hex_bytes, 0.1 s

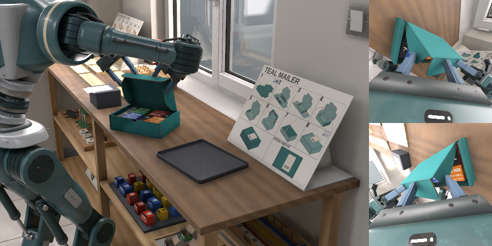R -89 480 1671, -47 76 44, 56 64 -52, 72. L -225 479 1742, 62 77 -17, 74 -64 -20, 71. Base. Camera 669, 0 36 93, 100 1 0

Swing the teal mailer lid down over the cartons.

7AE85F82D89B7C47DA5FC7A079C82876E7CC83F623800800800
